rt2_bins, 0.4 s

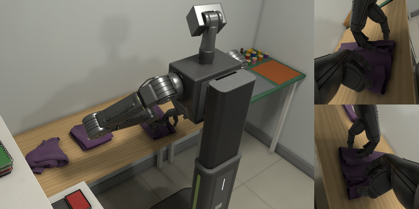R 247 3 44, 1 4 -100, 82 57 3, 29, tips 12 19 104, 18 60 105, 4 60 105, -10 61 102, -23 62 92. L 262 90 38, 0 0 -100, -66 75 0, 15, tips 10 -27 103, 22 -56 105, 2 -53 103, -11 -59 102, -23 -60 92. Base. Camera -800 892 1181, 64 -49 -59, -59 -81 3

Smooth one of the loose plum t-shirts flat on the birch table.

0 128 127 112 125 129 124 162 129 127 128 128 128 128 128 128 128 128 128 128 128 128 128 128 129 115 128 128 128 150 129 133 128 126 122 128 129 123 128 128 123 128 128 122 128 128 128 128
